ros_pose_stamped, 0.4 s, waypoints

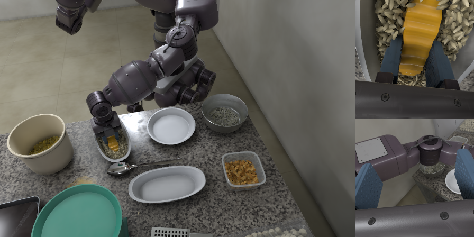R 456 98 1289, -1 100 -7, 99 0 -15, 94. L 758 242 827, 0 0 -100, -85 52 0, 32. Camera 1116 798 1594, -55 -38 -74, -55 84 -2
right_pose: {position: {x: 0.4559, y: 0.0978, z: 1.2891}, orientation: {x: -0.553, y: -0.478, z: -0.441, w: 0.521}}
right_gripper: {position: 0.0940}
left_pose: {position: {x: 0.7583, y: 0.2424, z: 0.8272}, orientation: {x: -0.490, y: 0.872, z: 0.001, w: 0.001}}
left_gripper: {position: 0.0318}

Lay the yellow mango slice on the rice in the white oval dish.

right_pose: {position: {x: 0.4559, y: 0.0981, z: 1.2893}, orientation: {x: -0.553, y: -0.478, z: -0.441, w: 0.521}}
left_pose: {position: {x: 0.7505, y: 0.2492, z: 0.8251}, orientation: {x: -0.490, y: 0.872, z: 0.001, w: 0.002}}
left_gripper: {position: 0.0310}
